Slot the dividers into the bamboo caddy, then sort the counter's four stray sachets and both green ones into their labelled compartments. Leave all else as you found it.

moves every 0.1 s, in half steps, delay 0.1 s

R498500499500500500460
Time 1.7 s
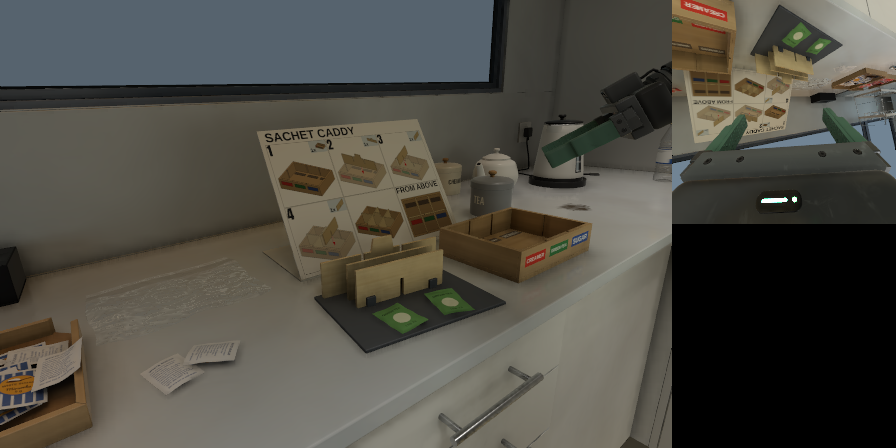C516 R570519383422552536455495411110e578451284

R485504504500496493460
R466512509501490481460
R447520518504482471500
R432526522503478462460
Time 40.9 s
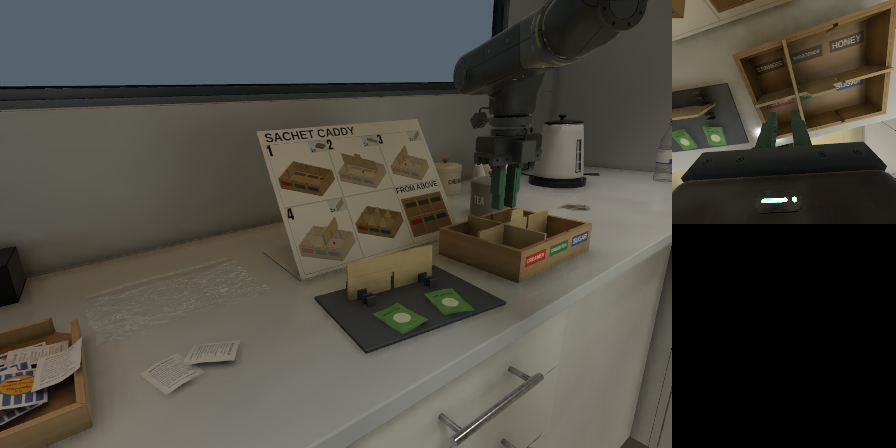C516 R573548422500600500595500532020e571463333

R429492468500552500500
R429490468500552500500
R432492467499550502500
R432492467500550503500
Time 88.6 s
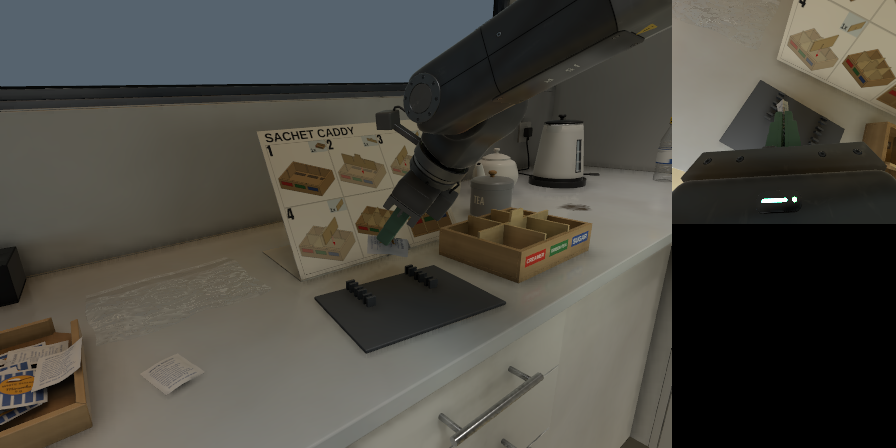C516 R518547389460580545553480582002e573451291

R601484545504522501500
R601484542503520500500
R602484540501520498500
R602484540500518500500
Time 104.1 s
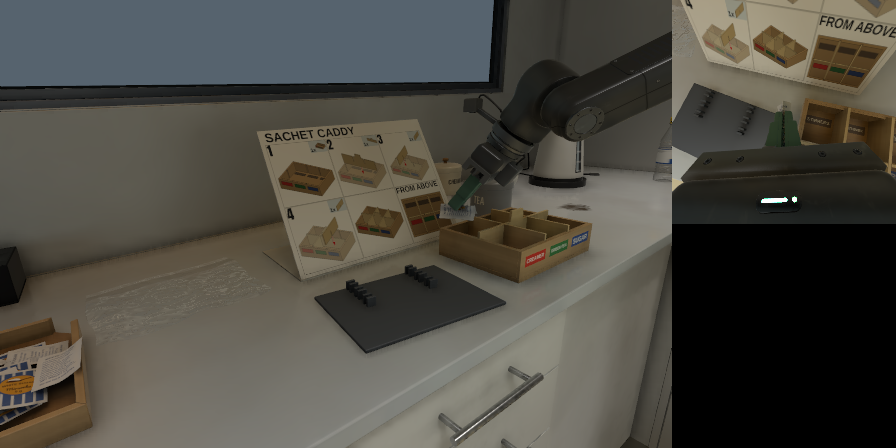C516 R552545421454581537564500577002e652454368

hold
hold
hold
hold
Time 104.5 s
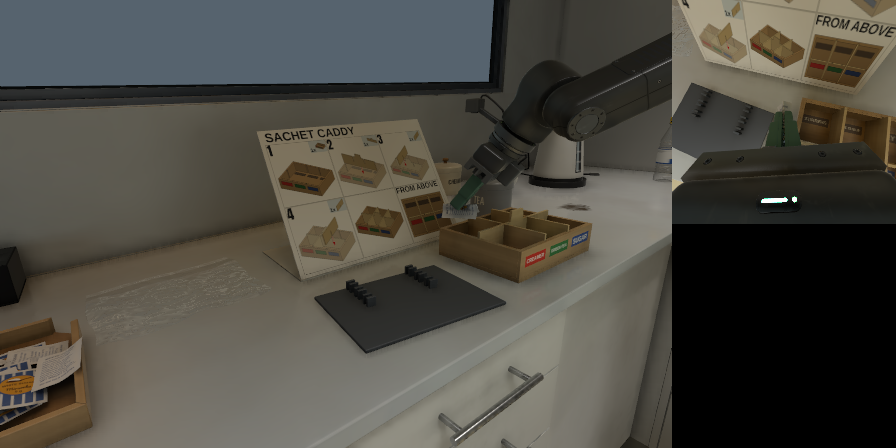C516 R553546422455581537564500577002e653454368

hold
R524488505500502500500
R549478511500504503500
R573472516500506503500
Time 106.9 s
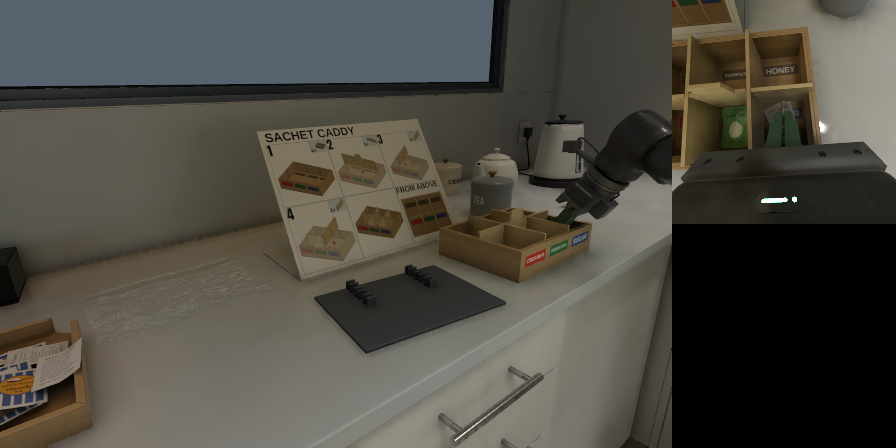C516 R608567438470583547584500554002e670451368

hold
R500500500
hold
hold
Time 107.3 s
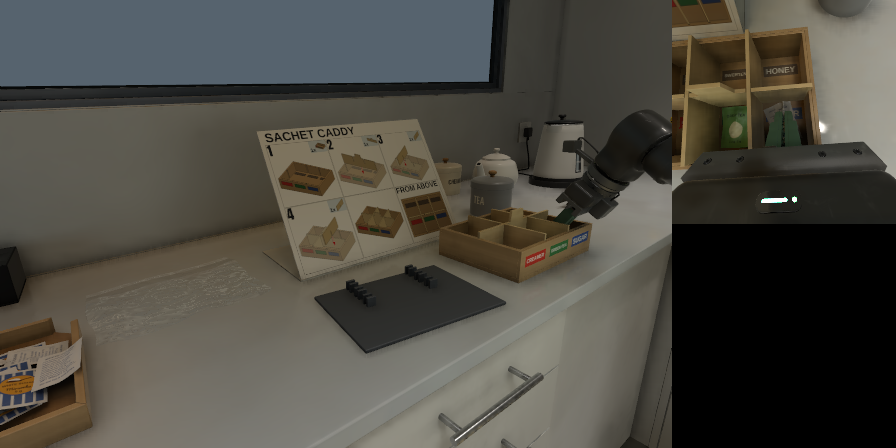C516 R608567438470583547584500554002e670451368

hold
hold
hold
R498500499
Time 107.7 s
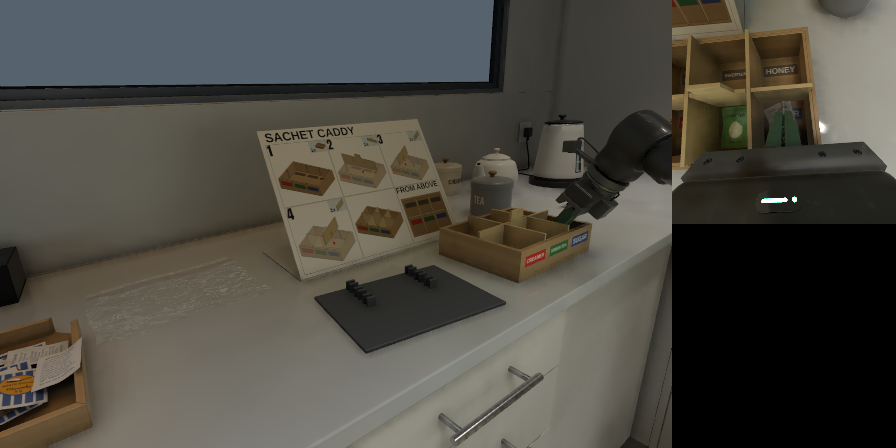C516 R608567438470583547584500554002e670451368

hold
hold
hold
hold
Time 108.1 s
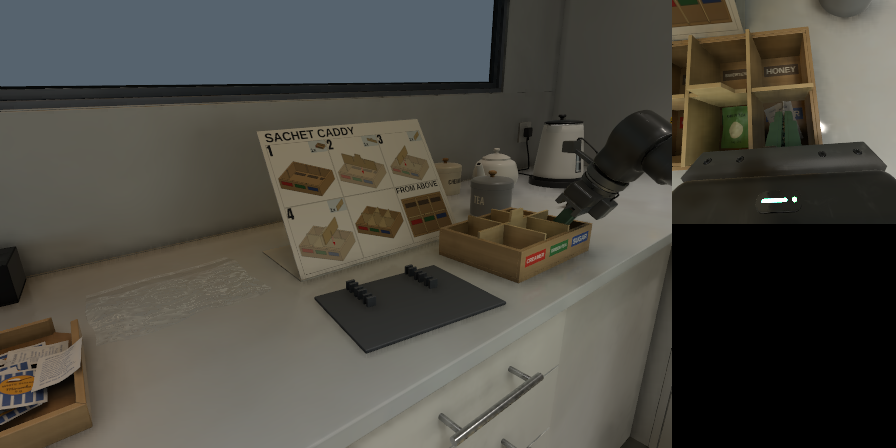C516 R608567438470583547584500554002e670451368

hold
hold
hold
R501500498500500500520
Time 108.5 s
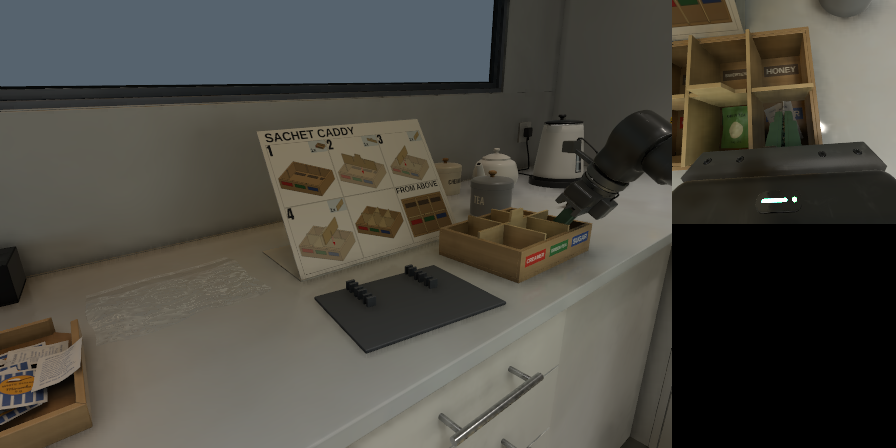C516 R608567438470583547584500554002e670451368

hold
hold
hold
hold
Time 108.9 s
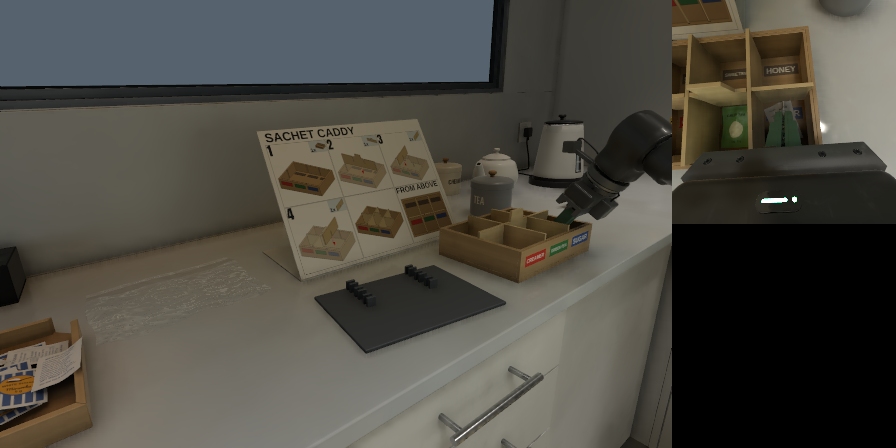C516 R608567438470583547584500554002e670451368

hold
R500484503
R500456503
R495434506502500501500
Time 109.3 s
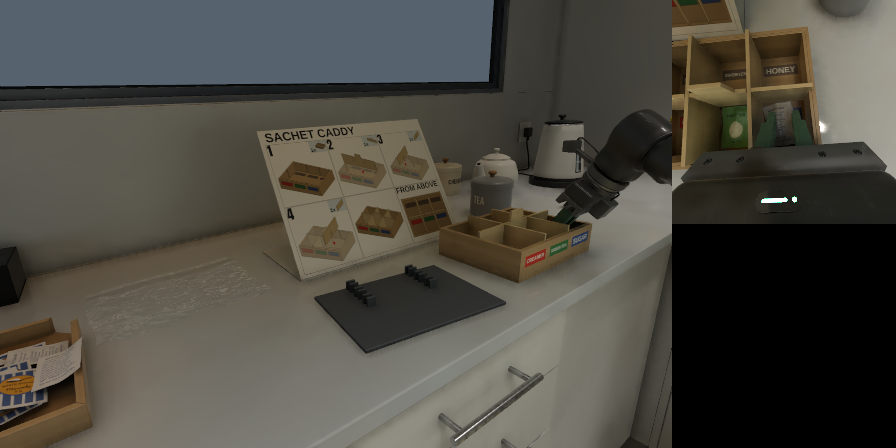C516 R608566438470583547584500554022e671451367

R489424522503498502500
R479436549504494501500
R465458578507490500500
R456478597507490500500
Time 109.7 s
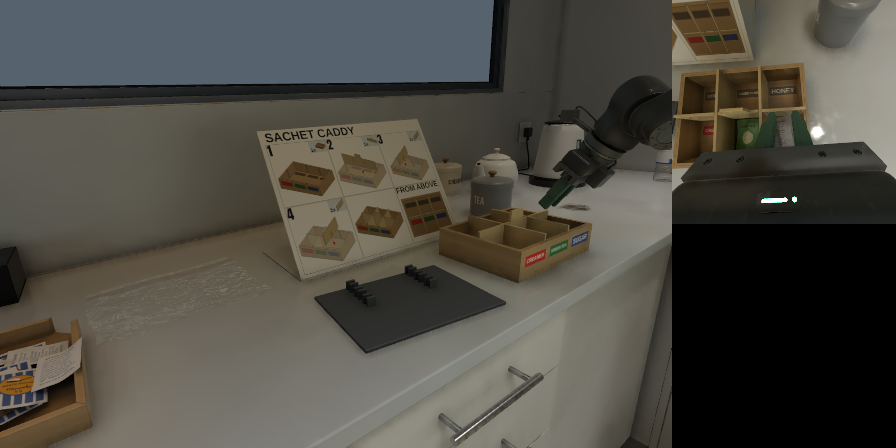C516 R606551443468582548583500556022e678451363

R455486601506490499500
R458488601504490498500
R458488601504490498500
R456488600502488497500
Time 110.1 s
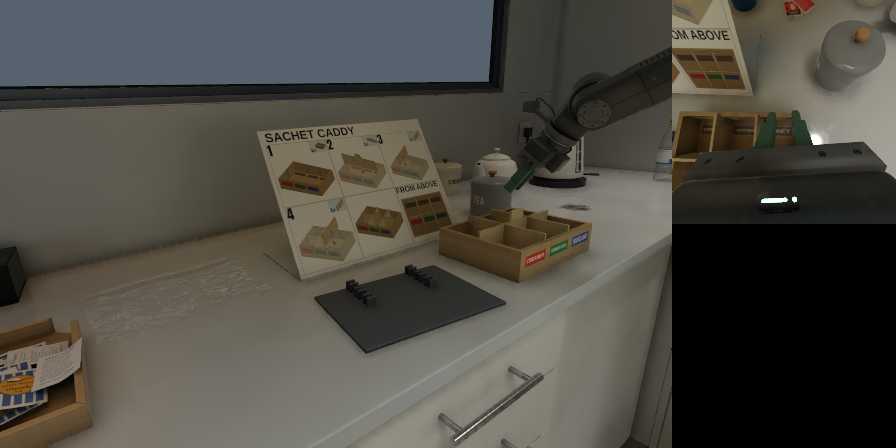C516 R596548465464580548578498562022e664452374

R458488598501488496500
R459490596501488496500
R459490596501486496500
R458492598500486497500
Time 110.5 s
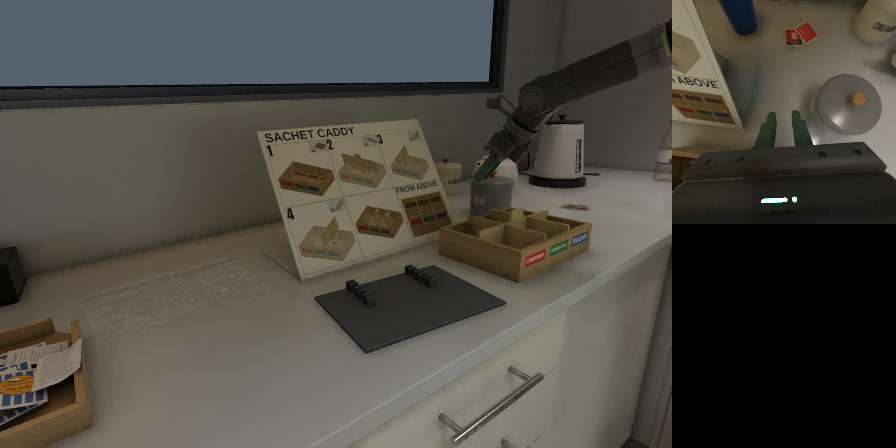C516 R586546486462581545572495569022e652457389

R459496596498484499500
R460500598498482499500
R463504597500482500500
R463512597499482502500
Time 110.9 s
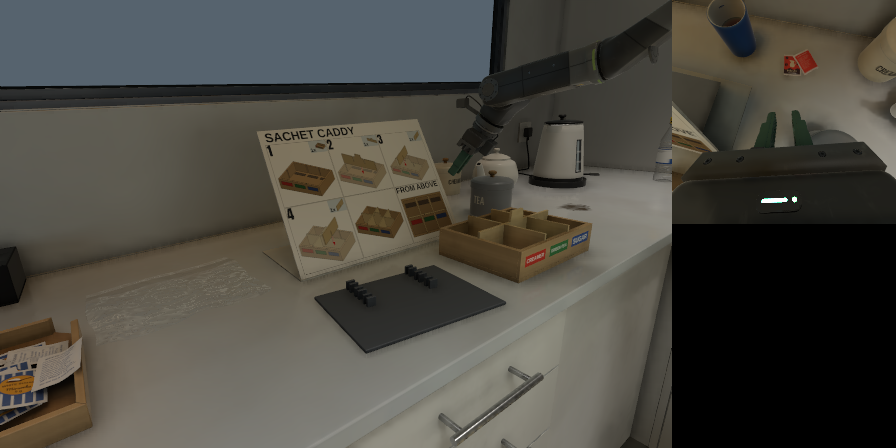C516 R576545508459583539563495577022e642467407

R464520595499480504500
R468528593500478507500
R473532587500478510500
R478534573500480510500
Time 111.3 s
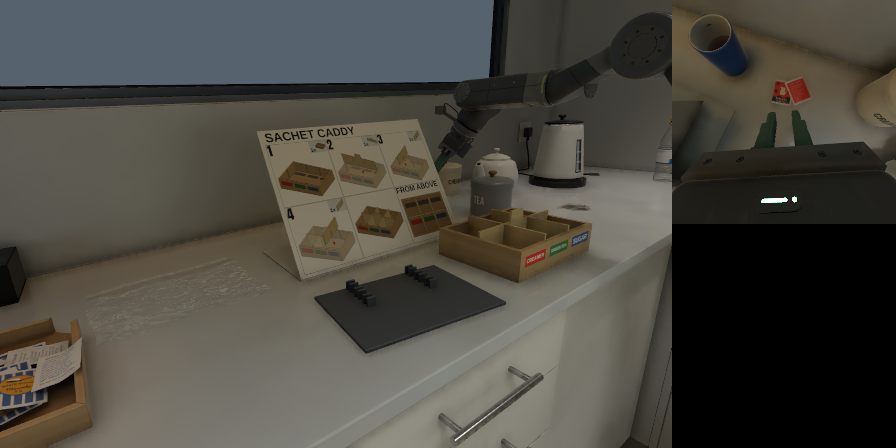C516 R569549527453582532552497585022e634484427

R484532555501484508500
R493522532502490507500
R497508510
hold
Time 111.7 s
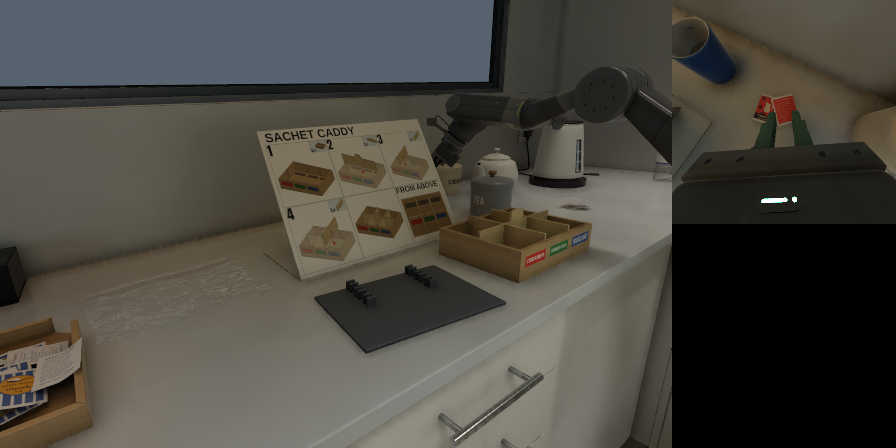C516 R564557542444579524540500592022e632500441

hold
R501498498
R492504501500498500500
R475518507500494500500
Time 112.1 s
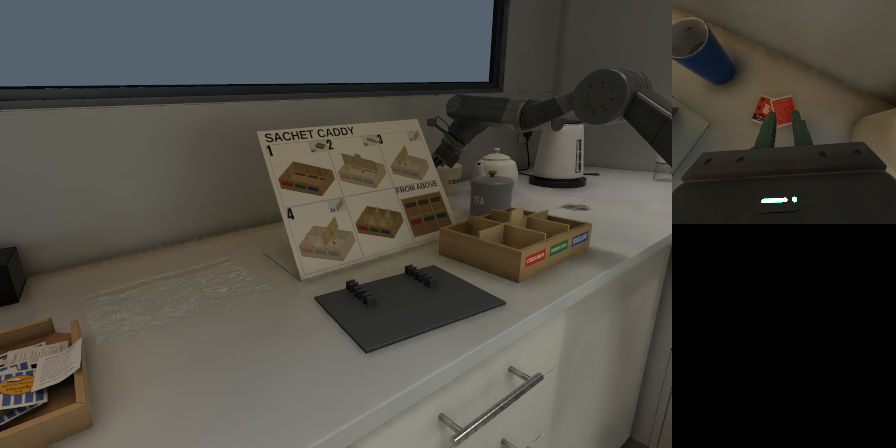C516 R564557542443579525540500592022e632501441

R464536511500490500500
R467552511500492500500
R481552506500494500500
R493542500
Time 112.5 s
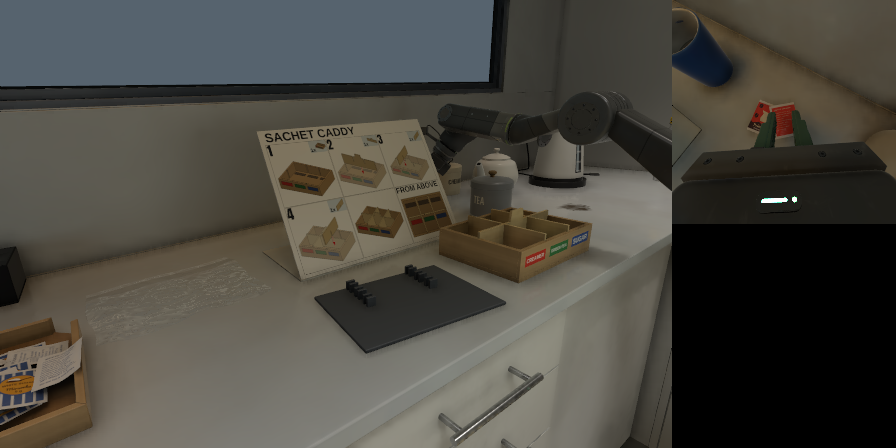C516 R559563544443579521535500594022e627512446

R500532497
R500524497
R500516497
hold
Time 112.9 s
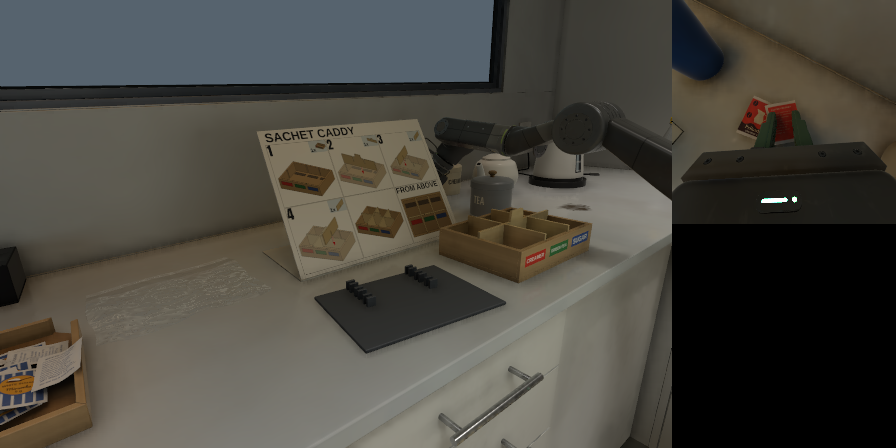C516 R557573545442579520533500594022e626515447

hold
hold
hold
R502504497500500500497
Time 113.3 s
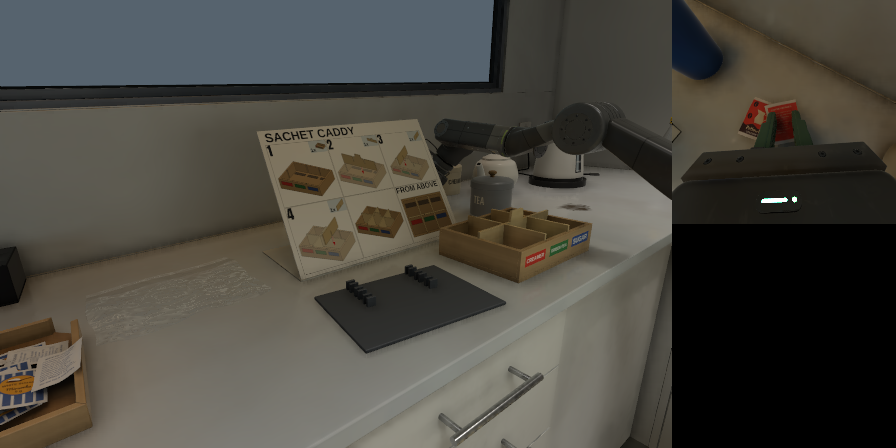C516 R557573545442579521533500594022e626515447

hold
hold
hold
R501504496498500499497
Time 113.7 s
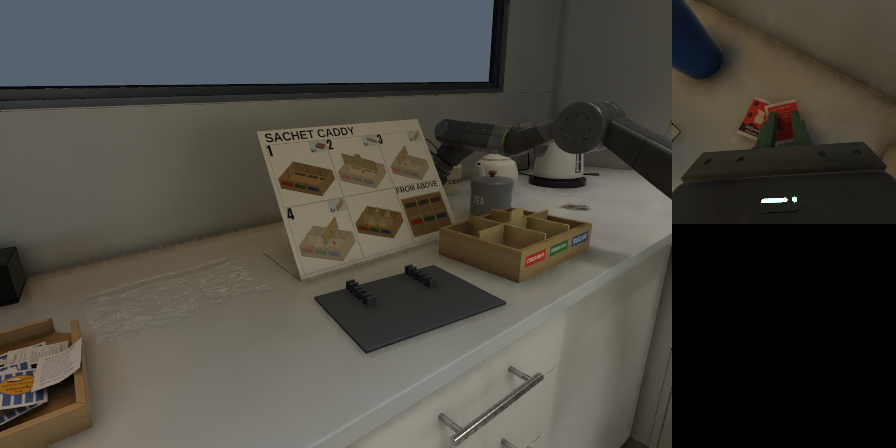C516 R557573545442578521533499594020e627515447

hold
R501504496498500499497
hold
R500504497500500500497
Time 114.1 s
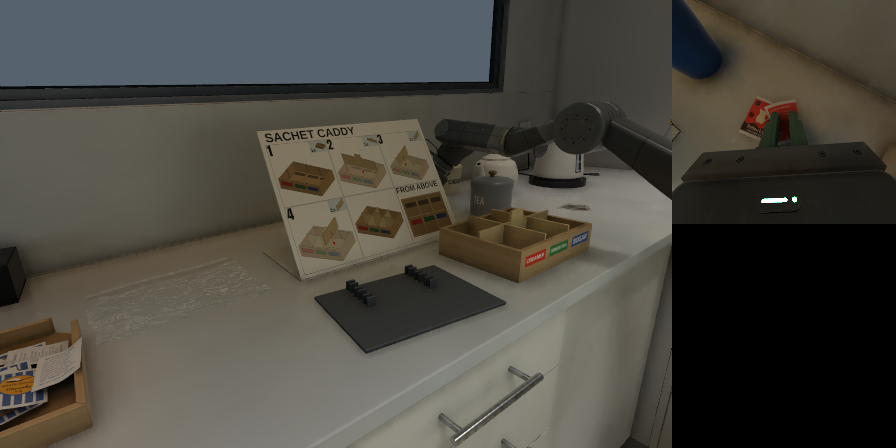C516 R557573545442579521533500594013e627515447

hold
R501504496498500499497
hold
R501504496500500500497
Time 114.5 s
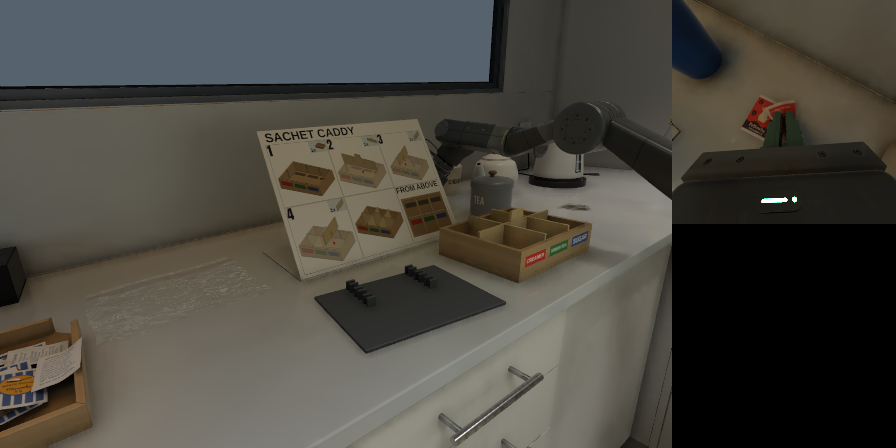C516 R557573545442579521533500594006e627515447

hold
hold
hold
R500496497
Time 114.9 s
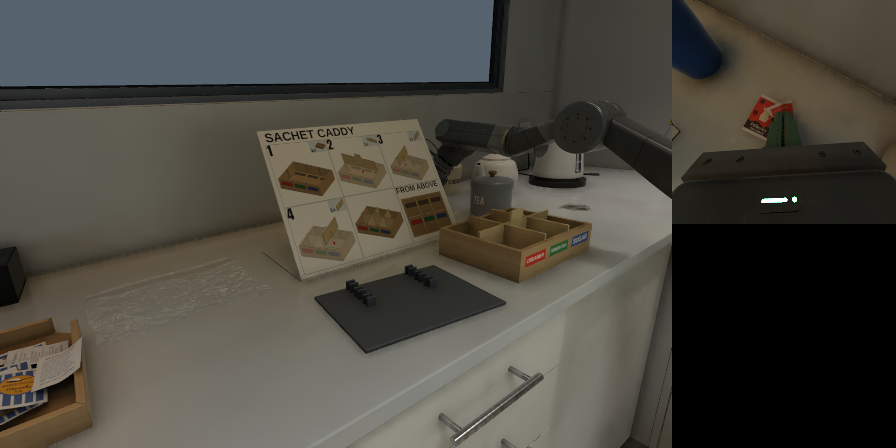C516 R557573545441578521533499594002e627515447

R500478497
R500456493
R502438487
R503438485
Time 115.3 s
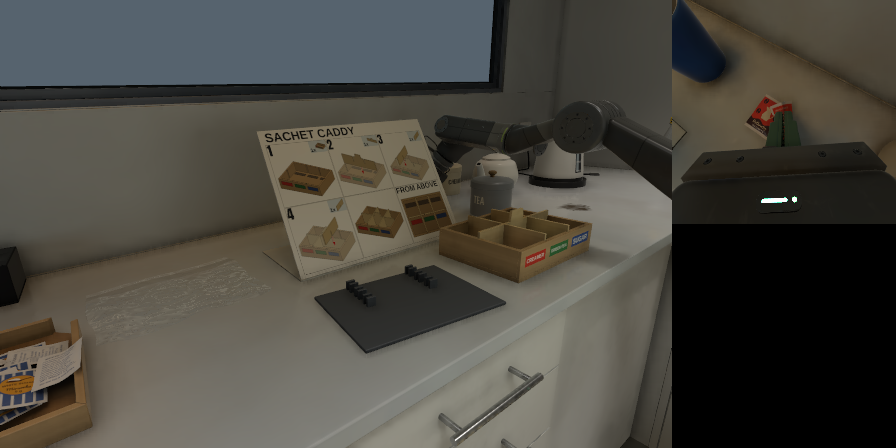C516 R557571545442579521533500594002e627514446

R503452485
R502468487
R502484491
hold
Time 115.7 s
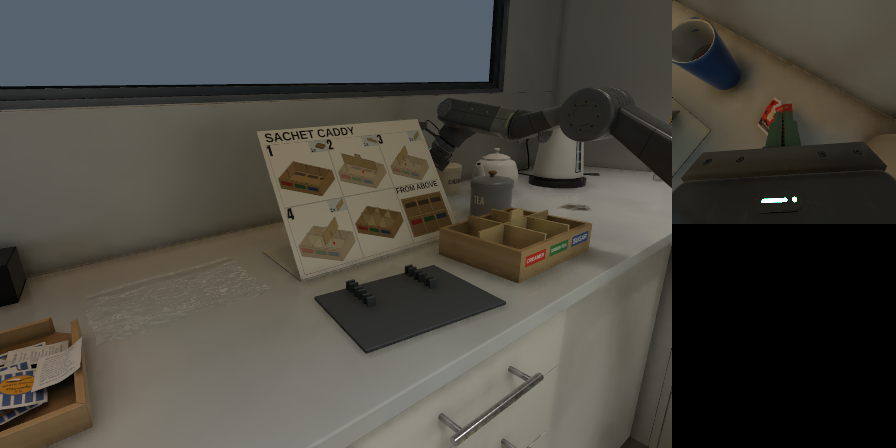C516 R557559542442579521533500594002e628508444

hold
hold
hold
hold
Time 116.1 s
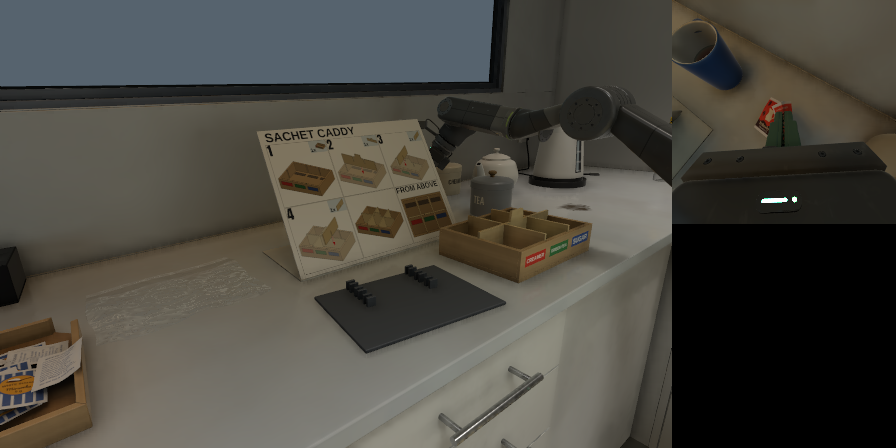C516 R557559542442579521533500594002e628508444

R502496494
hold
hold
hold
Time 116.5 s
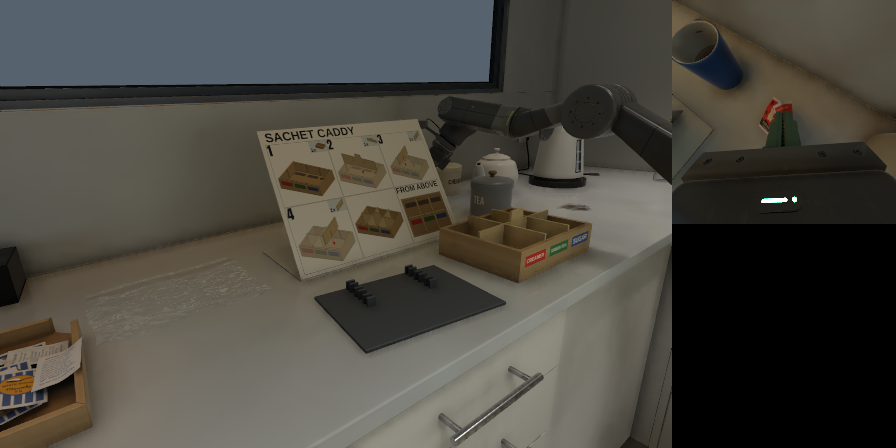C516 R557558542442579521533500594002e628507443

hold
hold
hold
R509480477500508497500
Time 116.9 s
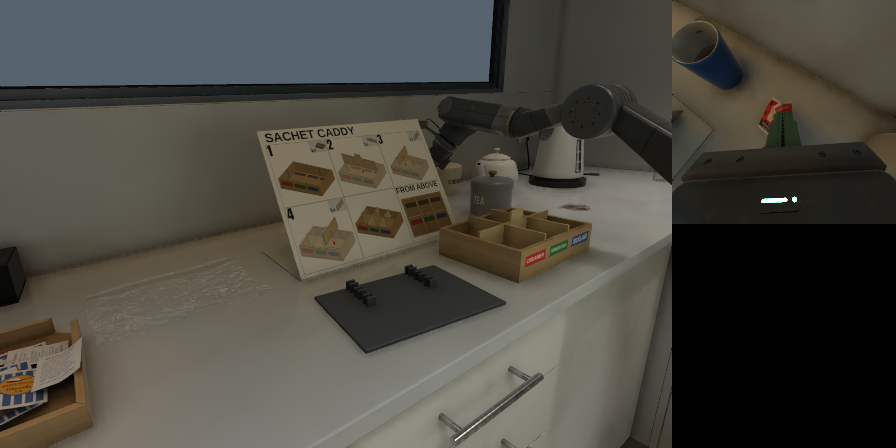C516 R557558542442579521533500594002e628507443

R516460455499516494500
R523444432499522494500
R528448421498524493500
R530450413499524494500
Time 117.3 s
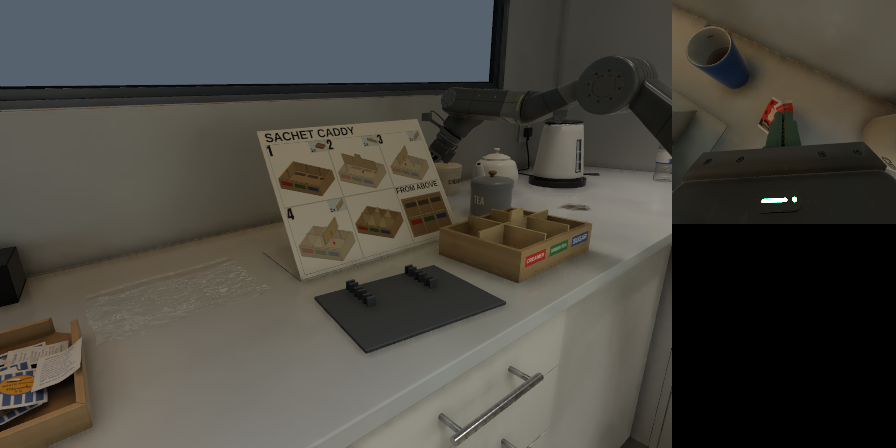C516 R560552534446580526543499590001e630493434

R530454408501524496500
R533460405502522497500
R532466402501520498500
R534472401500520500500
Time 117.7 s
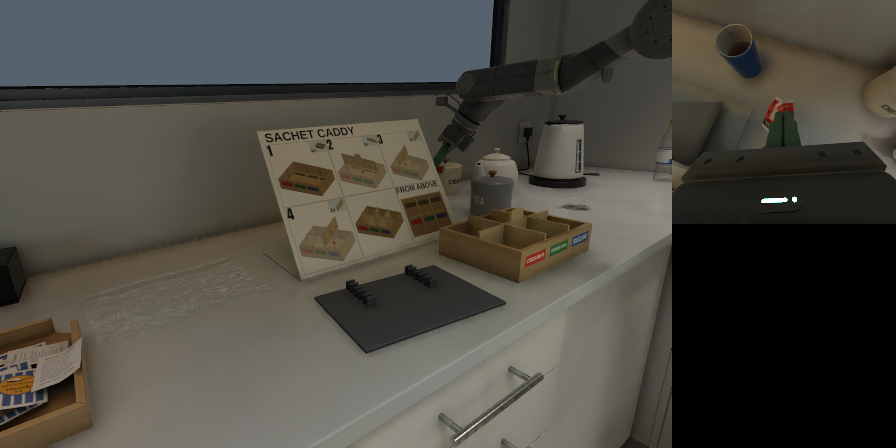C516 R567542515454582535558497582001e637473414

R532476399500518500500
R530480398502516501500
R526482397500514503500
R520486395500512503500
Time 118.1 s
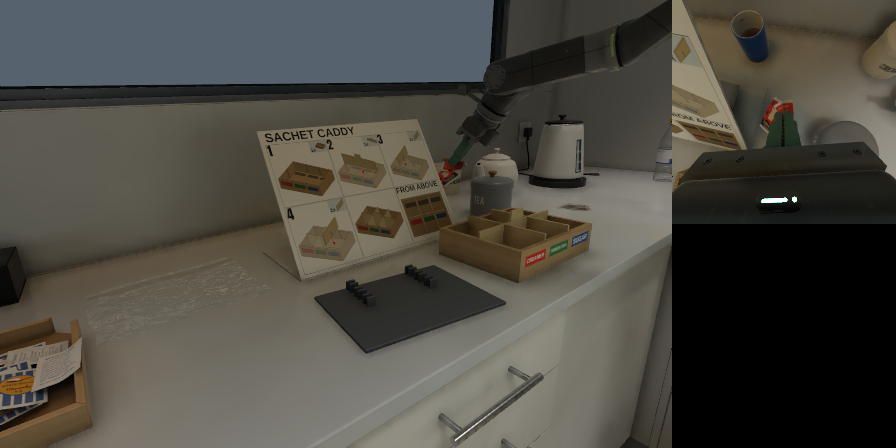C516 R574537493458581542568497573001e647461395

R513490395500512503500
R506496395499510502500
R500502393499510502500
R494508394499510502500
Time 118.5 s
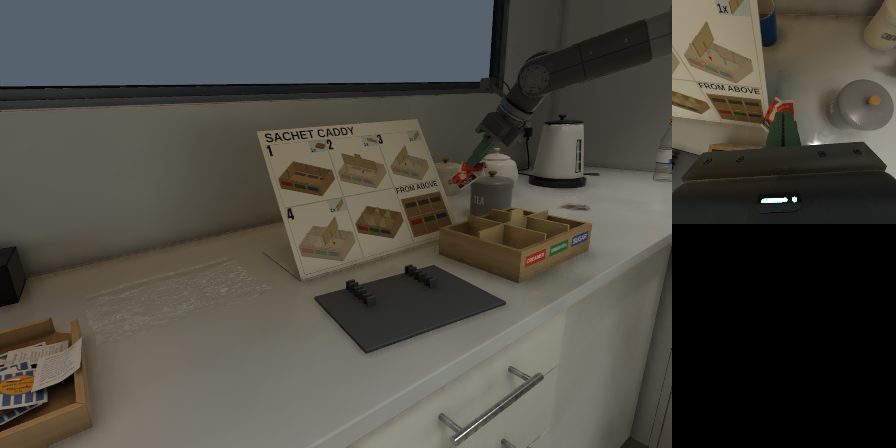C516 R578535471461580546575499567001e657454379

R494512394499508502500
R496516395497508500500
R496520395497508500500
R497524396496508499500
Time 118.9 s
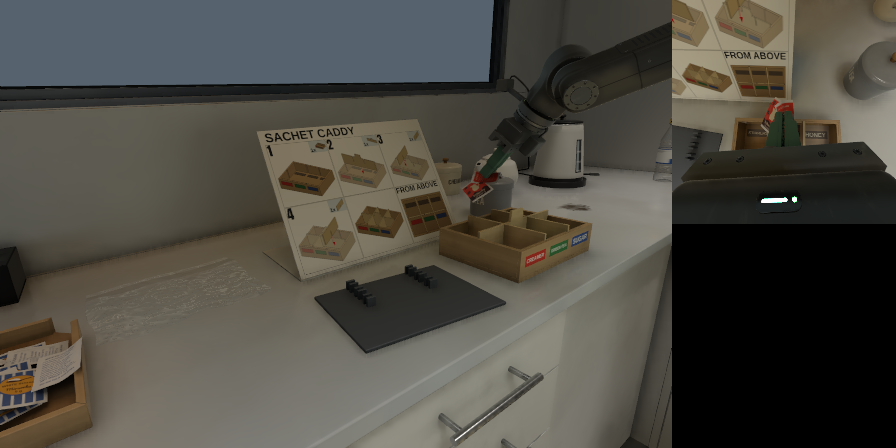C516 R577538448463580548579499562001e665452369

R499528397496508499500
R499534400494510498500
R500542406492510497500
R501564438495506496500
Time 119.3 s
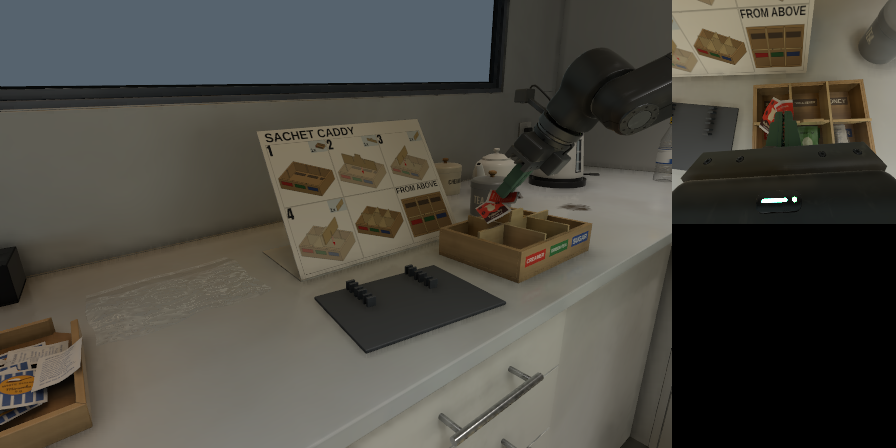C516 R577544425467581548583500556001e669451365

R500584473
R499582494
R500566500
R501552498
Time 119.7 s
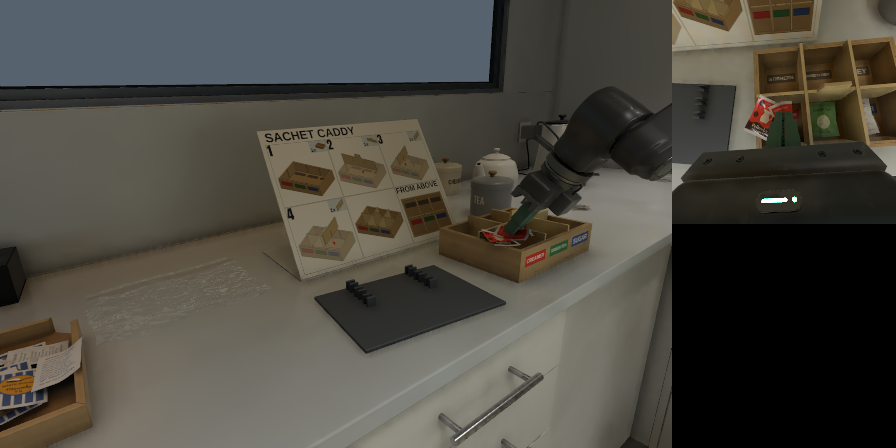C516 R577557417470582548584500554001e660452366

R501544498
R503526500
R502508501
hold
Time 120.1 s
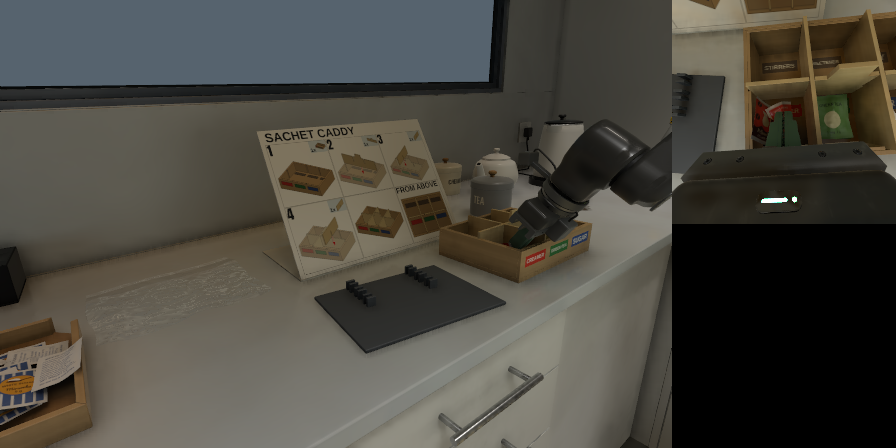C516 R577568416470583548584500554001e653454368

hold
hold
hold
R500500503
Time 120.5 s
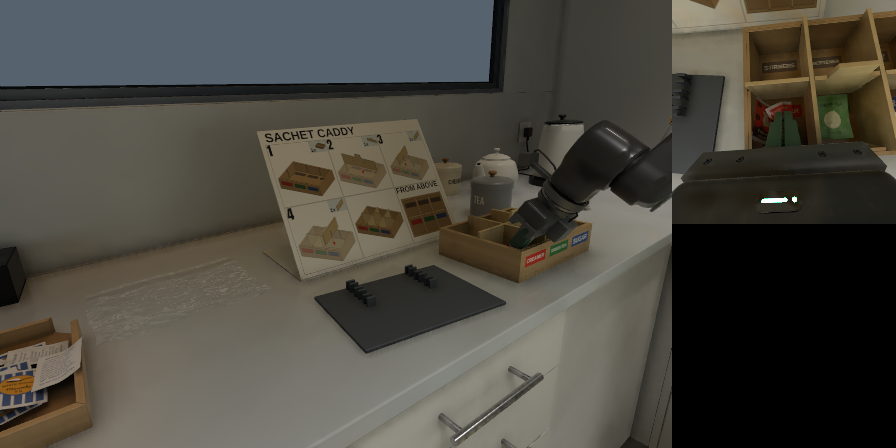C516 R577569417470583547584500554001e653454368

R499500504500502500500
hold
hold
hold
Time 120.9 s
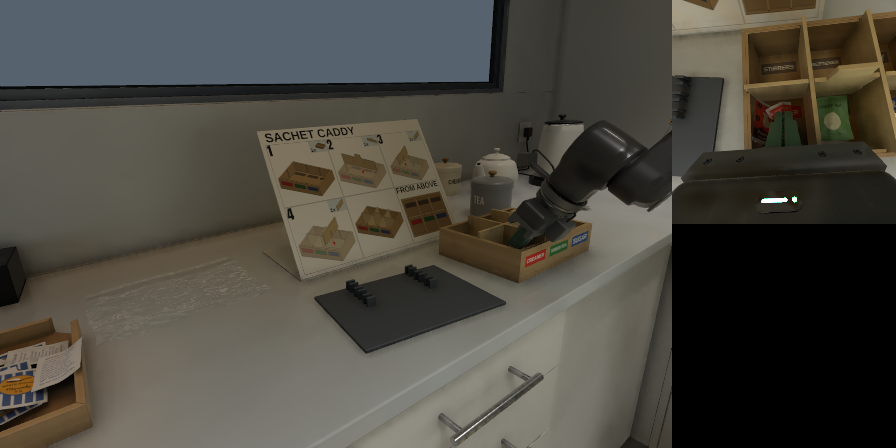C516 R576569417470583548585500553001e652454368

hold
hold
hold
hold
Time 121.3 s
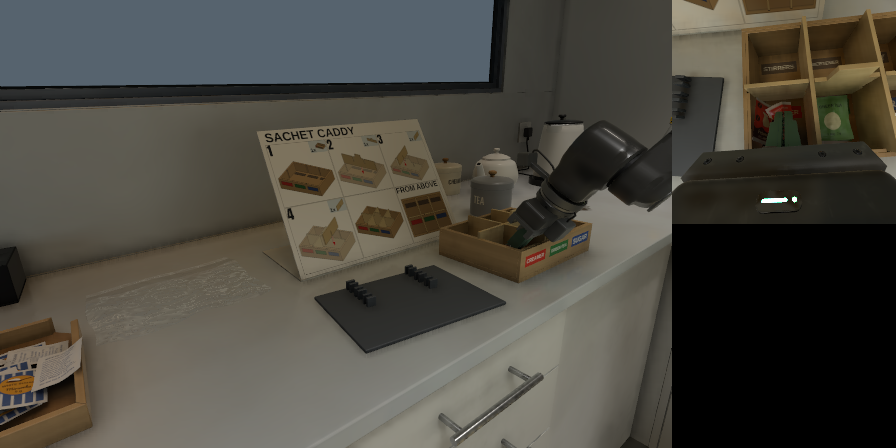C516 R576569417470583548585500553001e652454368

hold
hold
hold
hold
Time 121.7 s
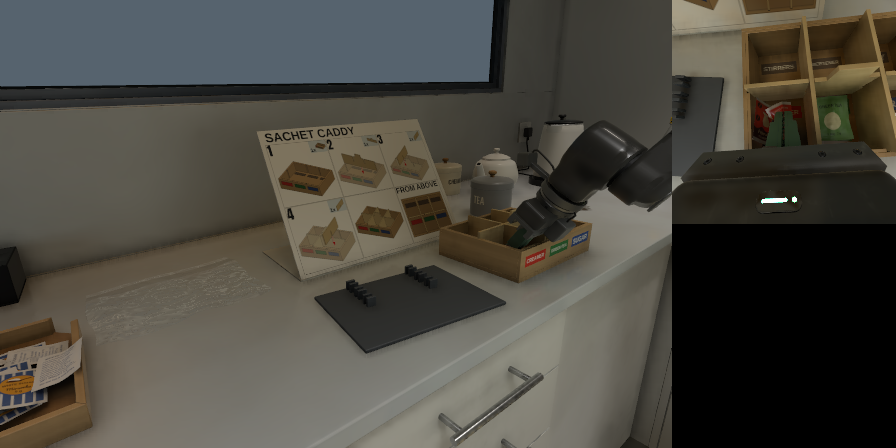C516 R576569417470583548585500553001e652454368

hold
hold
hold
hold
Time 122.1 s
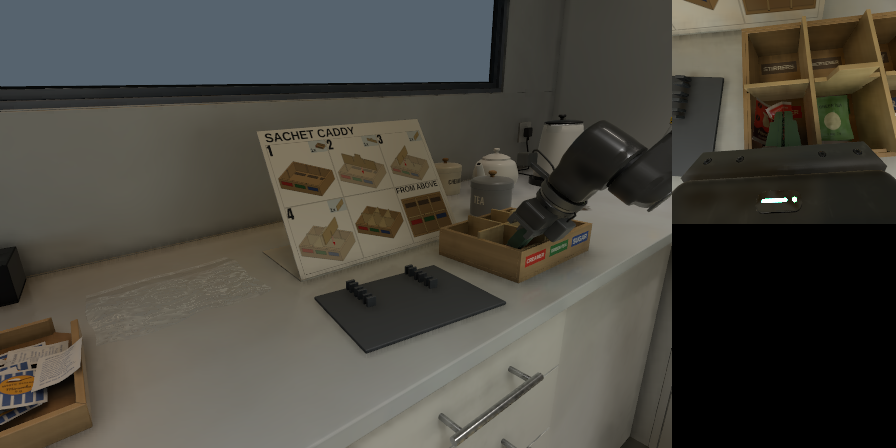C516 R576569417470583548585500553001e652454368

hold
hold
hold
hold
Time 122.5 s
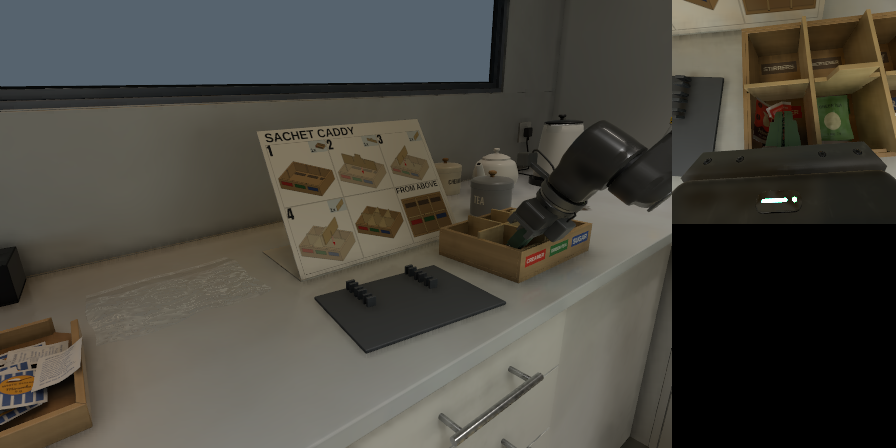C516 R576569417470583548585500553001e652454368

hold
hold
hold
hold
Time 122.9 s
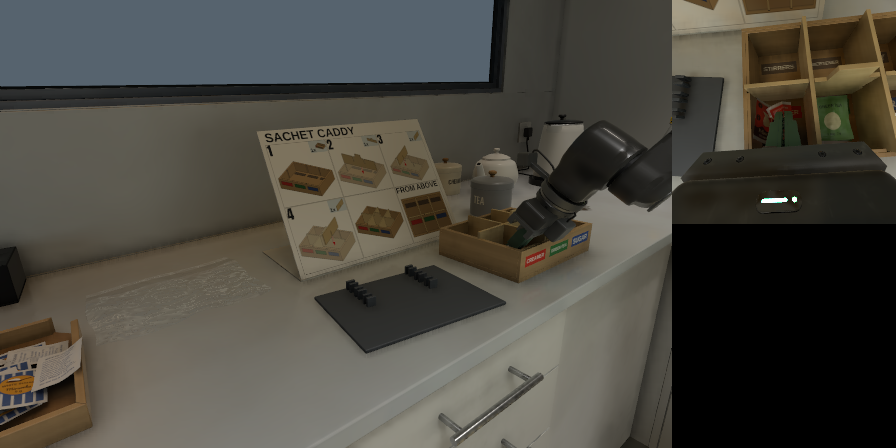C516 R576569417470583548585500553001e652454368

hold
hold
hold
hold
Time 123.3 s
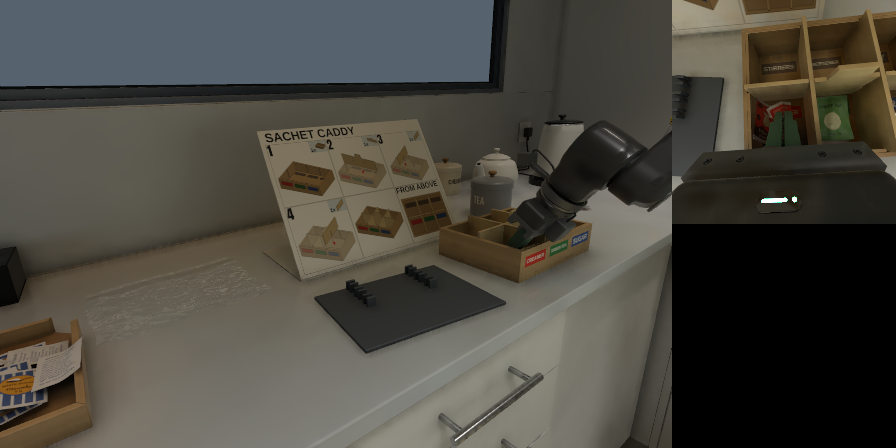C516 R576569417470583548585500553001e652454368

hold
hold
hold
hold
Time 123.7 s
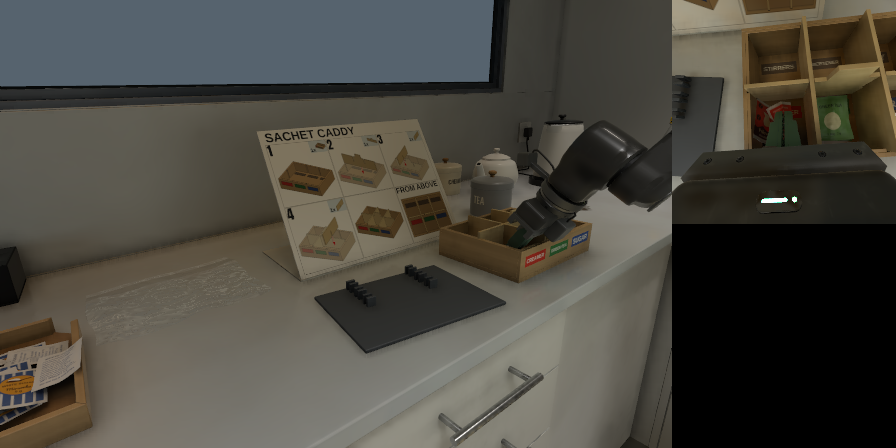C516 R576569417470583548585500553001e652454368

hold
hold
hold
hold
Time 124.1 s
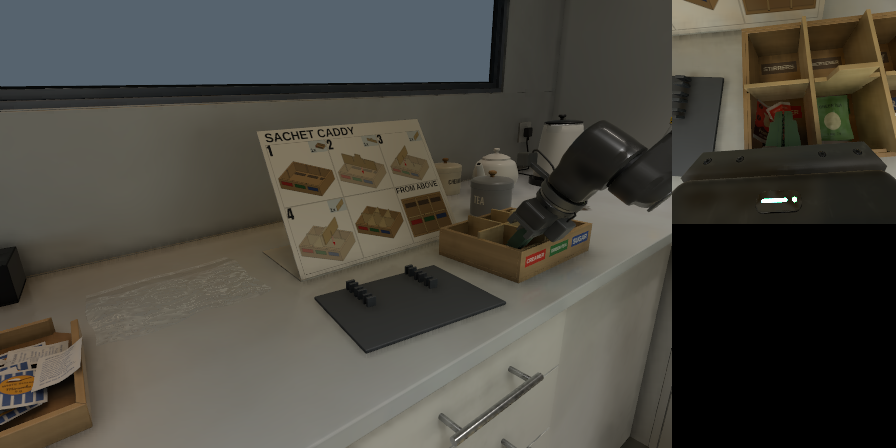C516 R576569417470583548585500553001e652454368

hold
hold
hold
hold
